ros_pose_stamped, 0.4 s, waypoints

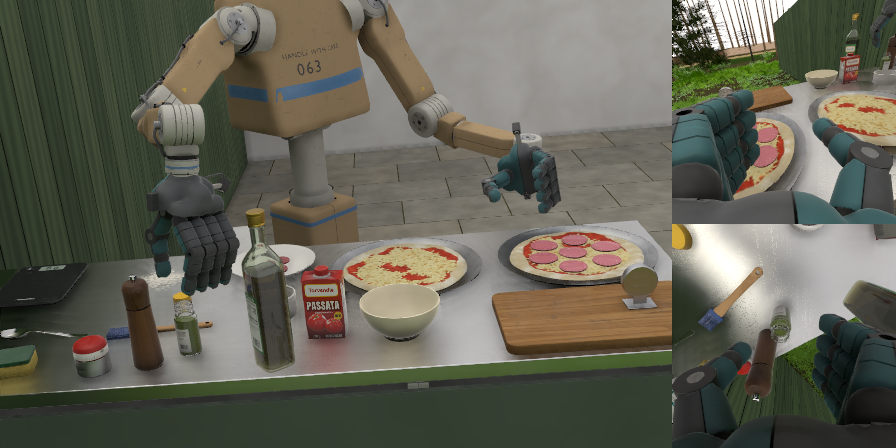R 491 -724 164, 2 -16 -99, 99 16 -1, 88, tips 0 -59 181, 43 55 184, 14 55 184, -14 55 184, -43 55 184. L 667 56 120, 51 -86 -8, -86 -50 -13, 77, tips 0 54 180, 43 -49 184, 14 -49 184, -14 -49 184, -43 -49 184. Camera 1755 -1454 741, -71 62 -34, 68 73 -10
right_pose: {position: {x: 0.4909, y: -0.7240, z: 0.1644}, orientation: {x: 0.647, y: 0.758, z: -0.057, w: 0.059}}
right_gripper: {position: 0.0884}
right_thumb: {thumb_x: 0.0000, thumb_y: -0.0590, thumb_z: 0.1806}
right_index: {index_x: 0.0427, index_y: 0.0552, index_z: 0.1839}
right_middle: {middle_x: 0.0142, middle_y: 0.0552, middle_z: 0.1839}
right_ring: {ring_x: -0.0142, ring_y: 0.0552, ring_z: 0.1839}
right_little: {little_x: -0.0427, little_y: 0.0552, little_z: 0.1839}
left_pose: {position: {x: 0.6673, y: 0.0556, z: 0.1195}, orientation: {x: 0.613, y: -0.403, z: 0.611, w: 0.298}}
left_gripper: {position: 0.0771}
left_thumb: {thumb_x: 0.0000, thumb_y: 0.0537, thumb_z: 0.1804}
left_index: {index_x: 0.0427, index_y: -0.0492, index_z: 0.1838}
left_middle: {middle_x: 0.0142, middle_y: -0.0492, middle_z: 0.1838}
left_ring: {ring_x: -0.0142, ring_y: -0.0492, ring_z: 0.1838}
left_little: {little_x: -0.0427, little_y: -0.0492, little_z: 0.1838}

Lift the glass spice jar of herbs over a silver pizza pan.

right_pose: {position: {x: 0.4911, y: -0.7239, z: 0.1644}, orientation: {x: 0.638, y: 0.766, z: -0.060, w: 0.060}}
right_gripper: {position: 0.0888}
right_thumb: {thumb_x: 0.0000, thumb_y: -0.0585, thumb_z: 0.1803}
right_index: {index_x: 0.0427, index_y: 0.0550, index_z: 0.1839}
right_middle: {middle_x: 0.0142, middle_y: 0.0555, middle_z: 0.1840}
right_ring: {ring_x: -0.0142, ring_y: 0.0561, ring_z: 0.1840}
right_little: {little_x: -0.0427, little_y: 0.0550, little_z: 0.1839}
left_pose: {position: {x: 0.6668, y: 0.0563, z: 0.1197}, orientation: {x: 0.612, y: -0.402, z: 0.612, w: 0.299}}
left_gripper: {position: 0.0773}
left_thumb: {thumb_x: 0.0000, thumb_y: 0.0540, thumb_z: 0.1796}
left_index: {index_x: 0.0427, index_y: -0.0504, index_z: 0.1838}
left_middle: {middle_x: 0.0142, middle_y: -0.0504, middle_z: 0.1838}
left_ring: {ring_x: -0.0142, ring_y: -0.0494, ring_z: 0.1838}
left_little: {little_x: -0.0427, little_y: -0.0494, little_z: 0.1838}
